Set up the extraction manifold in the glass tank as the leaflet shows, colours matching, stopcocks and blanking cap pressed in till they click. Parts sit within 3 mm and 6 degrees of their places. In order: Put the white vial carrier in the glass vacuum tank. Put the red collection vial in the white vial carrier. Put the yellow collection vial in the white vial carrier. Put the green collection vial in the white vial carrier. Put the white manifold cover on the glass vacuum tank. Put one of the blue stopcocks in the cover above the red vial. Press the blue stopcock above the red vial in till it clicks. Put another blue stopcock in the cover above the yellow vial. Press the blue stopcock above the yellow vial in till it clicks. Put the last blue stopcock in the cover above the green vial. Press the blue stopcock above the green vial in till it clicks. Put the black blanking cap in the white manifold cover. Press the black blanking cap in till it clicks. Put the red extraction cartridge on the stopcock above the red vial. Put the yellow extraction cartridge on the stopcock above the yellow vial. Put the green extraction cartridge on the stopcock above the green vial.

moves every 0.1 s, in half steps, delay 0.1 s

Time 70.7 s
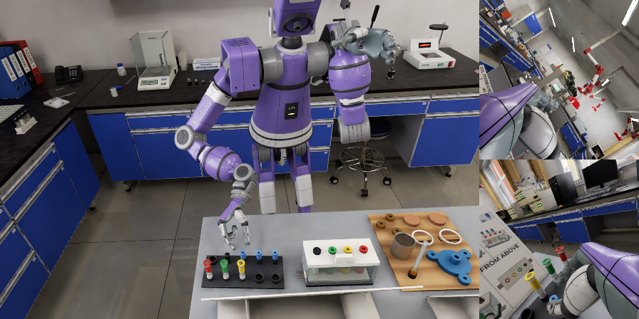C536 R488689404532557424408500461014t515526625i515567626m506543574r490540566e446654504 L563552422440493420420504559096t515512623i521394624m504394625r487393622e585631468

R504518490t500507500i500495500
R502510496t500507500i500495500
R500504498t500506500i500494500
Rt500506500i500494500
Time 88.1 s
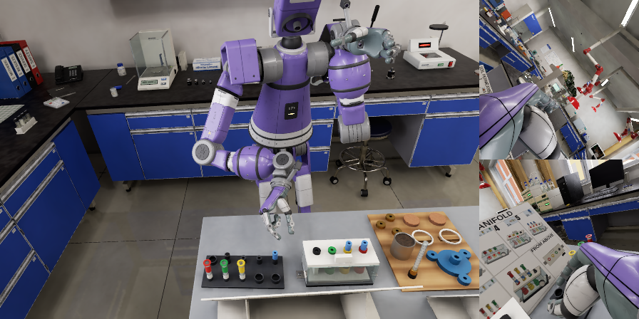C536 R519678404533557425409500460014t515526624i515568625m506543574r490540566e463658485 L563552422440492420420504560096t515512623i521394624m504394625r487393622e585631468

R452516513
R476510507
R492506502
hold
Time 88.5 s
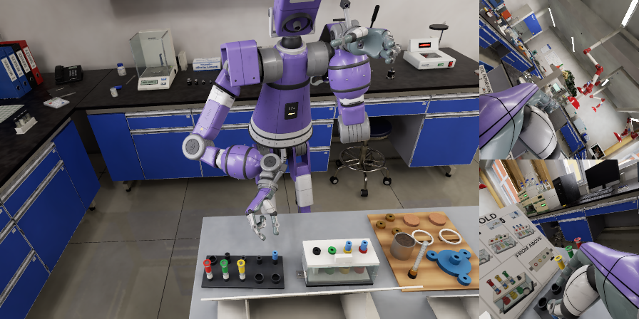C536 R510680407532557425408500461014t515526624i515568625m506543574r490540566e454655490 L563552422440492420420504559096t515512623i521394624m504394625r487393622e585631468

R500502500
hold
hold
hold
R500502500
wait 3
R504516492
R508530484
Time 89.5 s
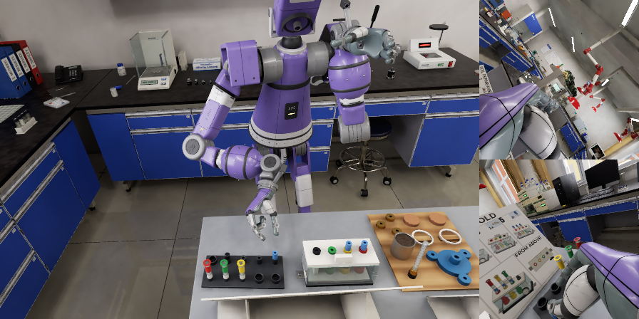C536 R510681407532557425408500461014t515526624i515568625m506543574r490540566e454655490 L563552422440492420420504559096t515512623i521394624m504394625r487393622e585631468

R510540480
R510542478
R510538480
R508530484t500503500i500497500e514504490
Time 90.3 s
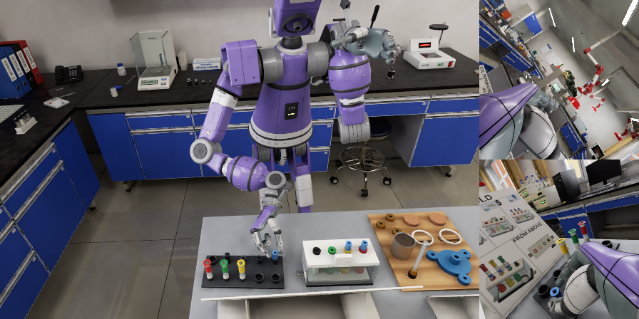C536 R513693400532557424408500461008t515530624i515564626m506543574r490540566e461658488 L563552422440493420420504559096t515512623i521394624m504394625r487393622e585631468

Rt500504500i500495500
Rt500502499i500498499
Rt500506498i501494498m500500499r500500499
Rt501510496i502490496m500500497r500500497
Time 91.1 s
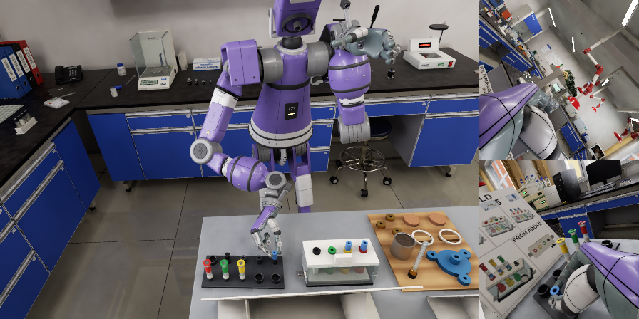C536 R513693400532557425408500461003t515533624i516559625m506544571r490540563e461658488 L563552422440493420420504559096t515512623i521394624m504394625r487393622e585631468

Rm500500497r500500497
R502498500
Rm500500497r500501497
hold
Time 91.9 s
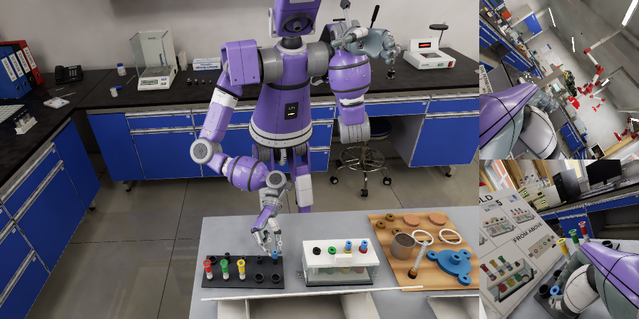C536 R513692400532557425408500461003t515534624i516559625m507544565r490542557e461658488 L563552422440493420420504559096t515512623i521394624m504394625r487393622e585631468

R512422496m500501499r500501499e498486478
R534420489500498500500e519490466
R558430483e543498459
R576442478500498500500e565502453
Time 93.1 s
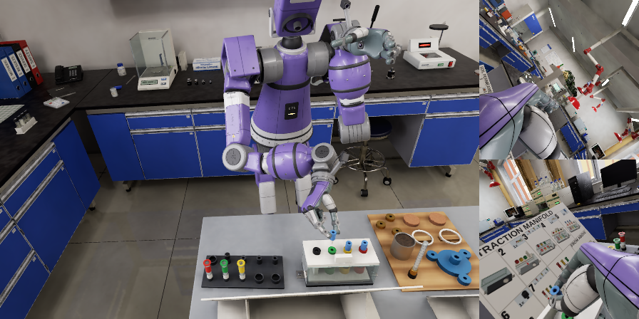C536 R551663389536558427410500456003t515534624i516559625m507545563r490543555e492654468 L564552422441493420420504559096t515512623i521394624m504394625r487393622e585631468

hold
hold
hold
R498506500
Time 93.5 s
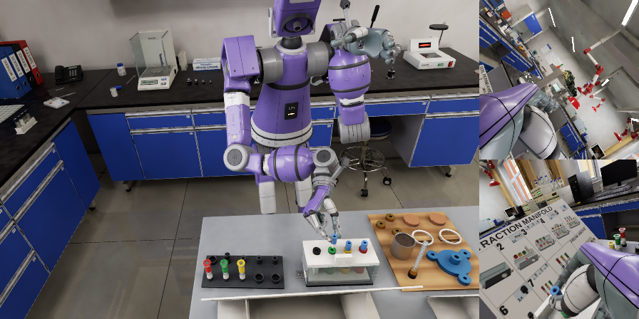C536 R551666389536558427410500456003t515534624i516559625m507545563r490543555e492654469 L563552422440492420420504559096t515512623i521394624m504394625r487393622e585631468

R498510500
R500512500
R500512500
R500512500
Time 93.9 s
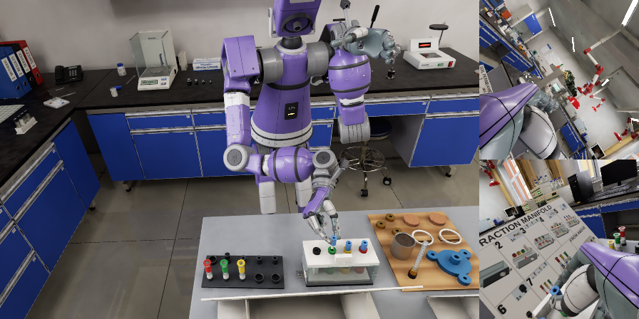C536 R551668389536558427410500456003t515534624i516559625m507545563r490543555e492655469 L563552422440493420420504559096t515512623i521394624m504394625r487393622e585631468

R500510500
R500508500
hold
hold
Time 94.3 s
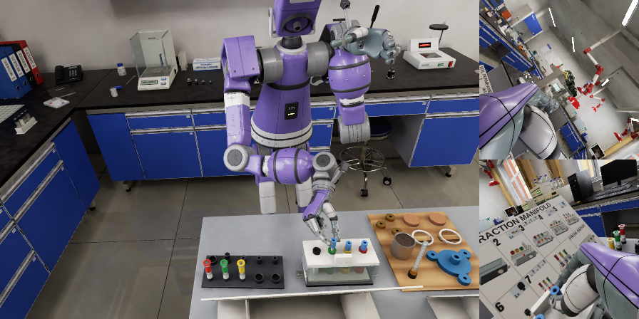C536 R551670389536558427410500456003t515534624i516559625m507545563r490543555e492656470 L563552422440493420420504559096t515512623i521394624m504394625r487393622e585631468

hold
R500510500
R500520500t502508498i501492498
R500518500t500503499i500497499
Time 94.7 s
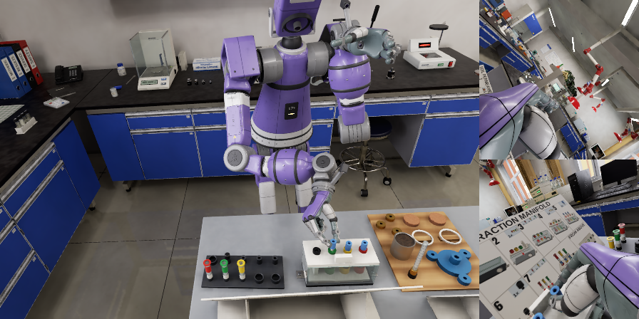C536 R551672389536558427410500456003t515534624i516559625m507545563r490543555e492656470 L563552422440492420420504559096t515512623i521394624m504394625r487393622e585631468

R500508500t500499500i500501500
Ri500501500
R500500500t500498500i500502500
R502484502t500498500i500502500
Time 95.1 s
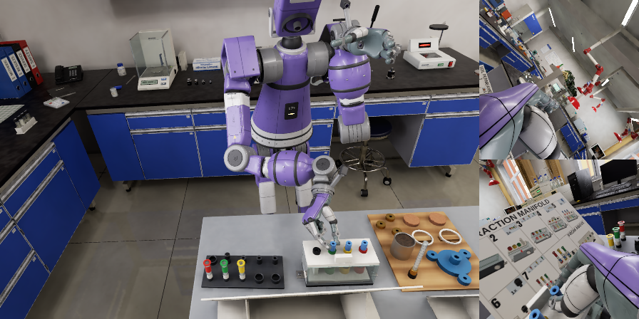C536 R551673389536558427410500456006t515532624i516561625m507545563r490543555e492656471 L563552422440492420420504559096t515512623i521394624m504394625r487393622e585631468

R506470502t500496500i500503500
R518474506t500497500i500503500m500500502r500499502e512492490
R528488511i499503500m500498504r500499505e520494494
R520504510m500499507r500499505
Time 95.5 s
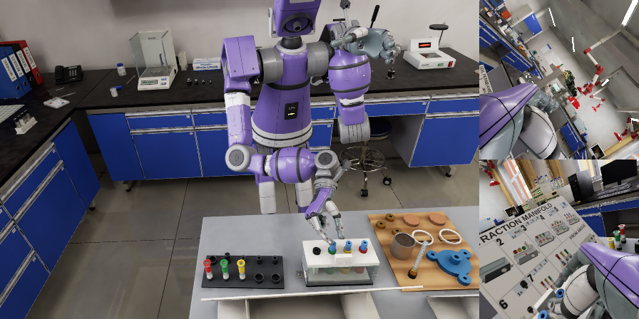C536 R554669390536558427410500456011t515528624i516564625m507545564r490543556e494655470 L563552422440493420420504559096t515512623i521394624m504394625r487393622e585631468

R506512504t500499500i499502500m500499504r500499505
R500516502m500500503r500499505
R498514504m500500502r500499505
R498518506
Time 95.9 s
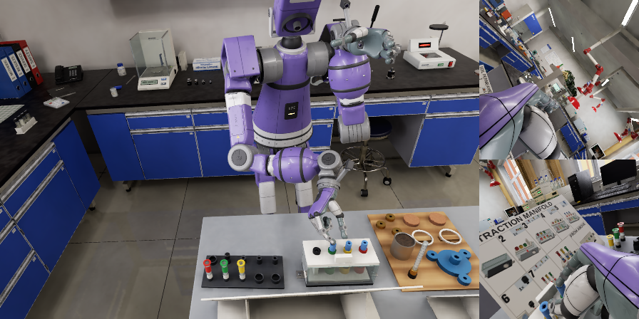C536 R556670391536557426410500456012t515528624i516565625m507543569r490541563e496656470 L563552422440492420420504559096t515512623i521394624m504394625r487393622e585631468

R498522506m500500502
R498524506m500500502
R496526506m500500503
R496526504504500500500
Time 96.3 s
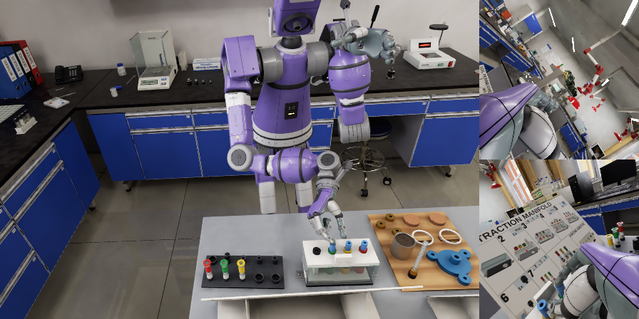C536 R555671392536556425410499456012t515527624i517566625m507543572r490541565e495656471 L563552422440493420420504559096t515512623i521394624m504394625r487393622e585631469

Ri496502500
hold
Ri495502500
R498520502t500499501i496503501
R500502498
R496486494t500499500i495504501
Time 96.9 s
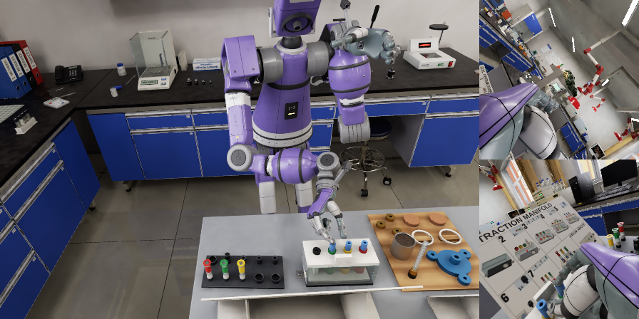C536 R555671392536555425410498456012t515527624i518566625m507543574r490541565e495657471 L563552422440493420420504559096t515512623i521394624m504394625r487393622e585631469

R462484501i494504500e464496497
R422492512e424500510
R400506522i499500499e405504526
R397512524502500500500i500498499e403502534
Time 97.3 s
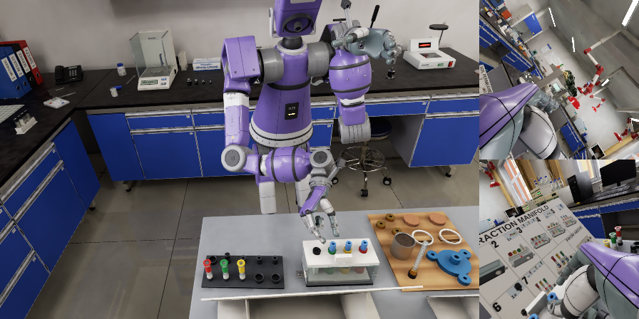C536 R547669393536557426410500456015t515526624i514570626m507543574r490541565e487656472 L564552422440492420420504559096t515512623i521394624m504394625r487393622e585631468

R396516522e401496536
R398516520i500499500e405488538
R396516522e405480542
R399516524e409472544
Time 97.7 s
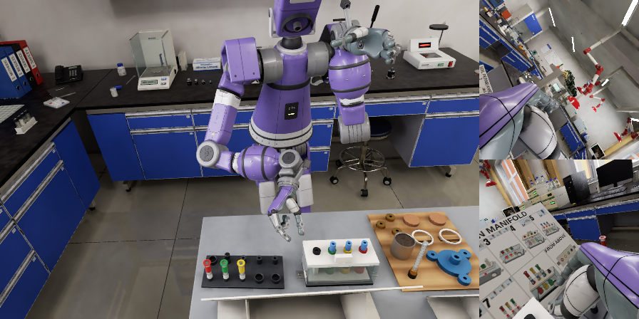C536 R524672398536558427410500456014t515526624i515568625m507543574r490541565e465656480 L563552422440492420420504560096t515512623i521394624m504394625r487393622e585631468

R397516524e409462546
R398516522e413454544
R398516520e419446544
R400518522502502502500e427440542
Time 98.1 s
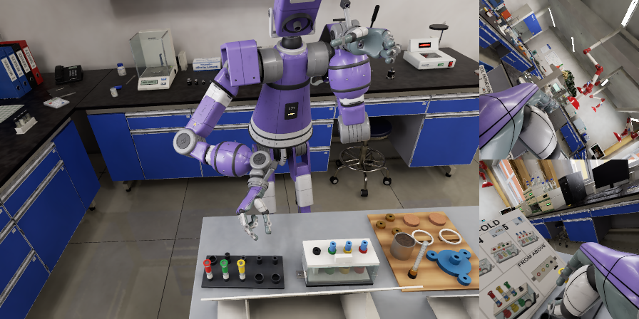C536 R502675403536558427410500456014t515526624i515568626m507543574r490541565e445647489 L563552422440492420420504560096t515512623i521394624m504394625r487393622e585631468

R402516522e435442545
R410518520e449456551
R428516516e467472547
R448512511e481484536
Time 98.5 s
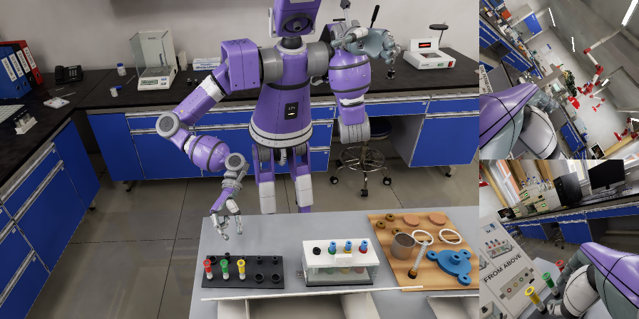C536 R481679408535559427410500456014t515526624i515568626m507543574r490541565e431636499 L563552422440493420420504560096t515512623i521394624m504394625r487393622e585631468

R474508507e490494518
Re498500506
R500500500500500500500
hold
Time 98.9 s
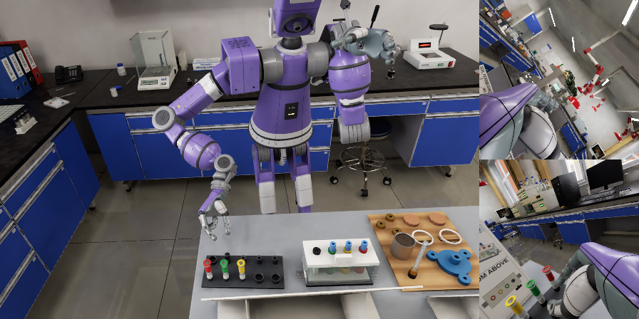C536 R474680409535559427410500456014t515526624i515568626m507543574r490541565e428633504 L563552422440493420420504559096t515512623i521394624m504394625r487393622e585631468

hold
hold
hold
R504518492e514526506
R508536482e530552511
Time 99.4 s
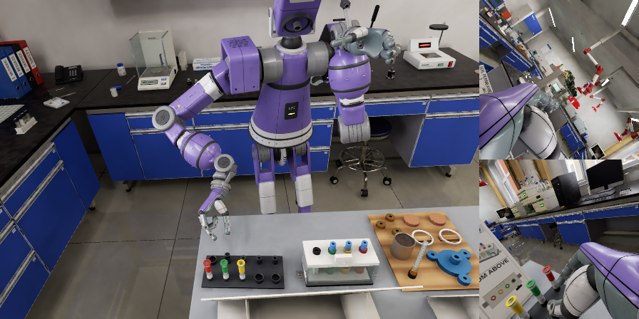C536 R474680409535559427410500456014t515526624i515568626m507543574r490541565e428633504 L563552422440493420420504559096t515512623i521394624m504394625r487393622e585631468

R510548478e542564515
R512548478e542558509
R510546482
R508536484t500502500i500496500
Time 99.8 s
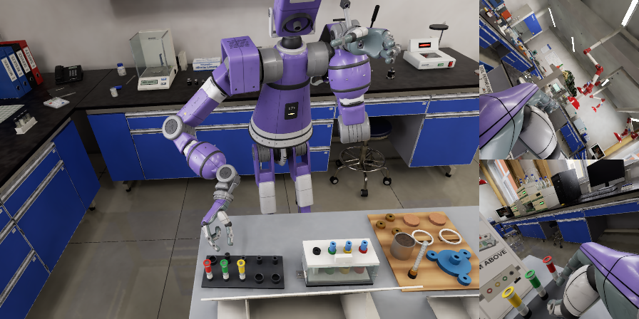C536 R476690405535559427410500456014t515526624i515568626m507543574r490541565e436645507 L563552422440492420420504559096t515512623i521394624m504394625r487393622e585631468

R506522490t500504500i501494500
R504512496i501494500
Rt500504500i501494500
Rt500504500i500494500
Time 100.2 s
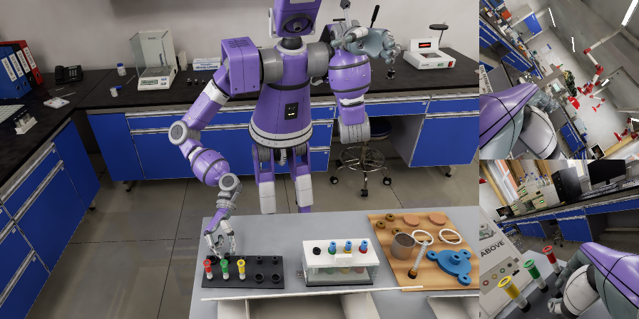C536 R477695402535559427410500456009t515529624i515563626m507543574r490541565e440649506 L563552422440492420420504559096t515512623i521394624m504394625r487393622e585631468

Ri500494500
Rt500501500i500498499
R500502500t500505499i501494498
Rt501509497i502491496m500500497r500500497
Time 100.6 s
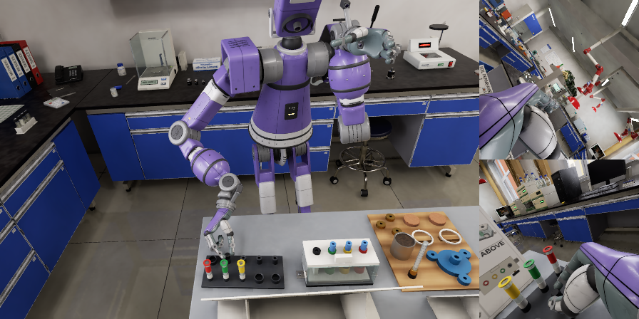C536 R477695402535559427410500456005t515531625i516559626m507543574r490541565e440650506 L563552422440492420420504559096t515512623i521394624m504394625r487393622e585631468

Rt501512496i502489496
Rm500500497r500500497
R500496500t501512497i502489497m500500497r500500497
R500480500m500500497
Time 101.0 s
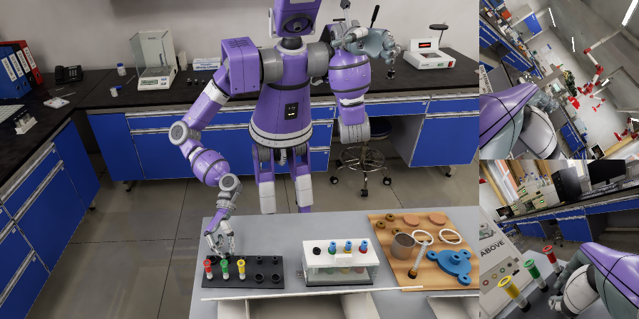C536 R477695402535559427410500456003t515532624i516558625m507543571r490541563e440650506 L563552422440493420420504559096t515512623i521394624m504394625r487393622e585631468

R506464500m500500497r500500497
R534460493t501511497i501488496m500500497r500501497
R566462485e531520469
R588464480m500500497r500501497e549532461
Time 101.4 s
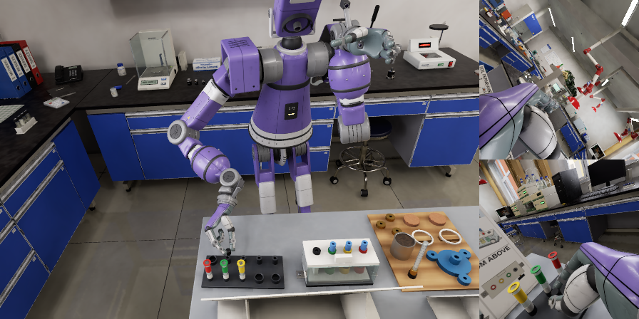C536 R480689402535559427410500456003t515532624i517558626m507544567r490541559e440649505 L563552422440492420420504559096t515512623i521394624m504394625r487393622e585631468

R594466480e561538459
R596468480e569538456
R596468480m500501498r499501499e573532456
R596468480e577526456
